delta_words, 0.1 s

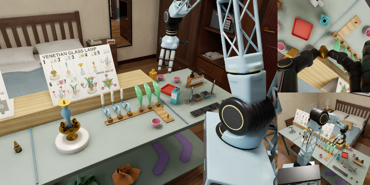R 191 512 1150, 0 100 0, -35 0 -94, 23, tips 0 -25 175, 30 103 174, 0 21 177, -30 95 177. Base. Camera 1651, 1 54 84, 100 -1 0

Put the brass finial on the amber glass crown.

R left 57 up 18 near 33 ccw 9 close 15t500509497i500505496m500485495r500500500 B500500500
